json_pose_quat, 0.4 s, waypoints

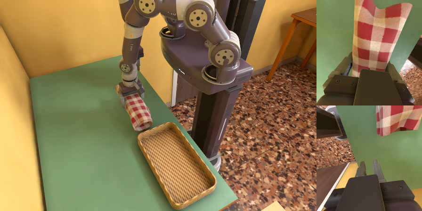R 262 -228 135, 0 0 -100, 100 1 0, 24. L 355 -34 86, 0 -1 -100, -100 -1 0, 86. Base. Camera 563 692 799, -31 -64 -70, -90 43 0
{"right": {"position": [0.262, -0.228, 0.135], "rotation": [0.001, 0.705, 0.710, -0.001], "gripper": 0.024}, "left": {"position": [0.355, -0.034, 0.086], "rotation": [0.001, 0.712, -0.702, 0.004], "gripper": 0.086}, "base": [0.000, 0.000, 0.000]}

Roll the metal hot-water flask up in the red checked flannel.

{"left": {"position": [0.349, 0.024, 0.125], "rotation": [-0.004, 0.711, -0.702, 0.016], "gripper": 0.077}}
